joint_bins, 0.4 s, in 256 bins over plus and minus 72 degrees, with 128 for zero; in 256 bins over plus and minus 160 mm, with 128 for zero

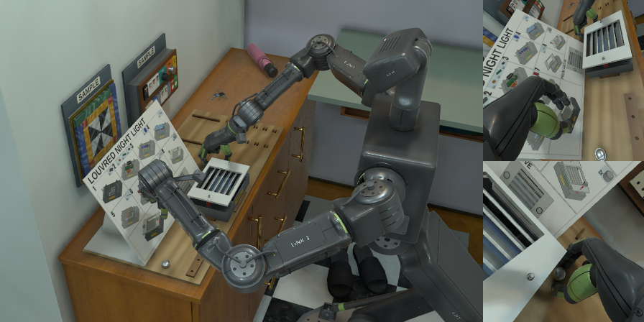R joints 98 43 -122 99 53 -40 67, 555 -188 27, 0 0 -100, 98 21 0, 35, tips 15 22 124, 23 72 125, 6 71 125, -10 40 66, -21 39 60. L joints 67 38 -49 79 85 -79 -31, 573 177 144, 0 0 -100, -46 89 0, 24, tips 15 -27 124, 23 -66 125, 7 -66 125, -10 -40 66, -21 -39 60. Torso joints 356. Base. Camera 60 1225 1181, 22 -76 -61, -96 -29 2

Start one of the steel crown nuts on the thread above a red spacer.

128 128 128 128 128 128 128 69 128 132 128 128 125 128 128 125 128 128 128 128 128 128 128 128 128 128 128 128 128 128 64 128 128 128 128 128 128 128 128 128 128 128 128 128 128 128 128 128 128 128
